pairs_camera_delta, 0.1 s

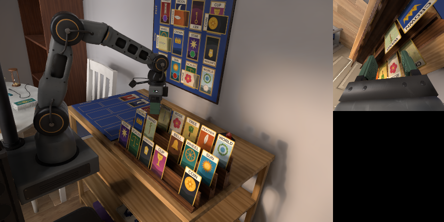R -47 -11 996, -6 94 33, 1 -33 94, 60. Base. Camera 635, 6 -90 -44

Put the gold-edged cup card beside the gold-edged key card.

position x=+8 y=+29 z=-44 rotation rx=+1.0 ry=+16.5 rz=+7.4 | base forward=+0 left=+0 turn_left=+0.0
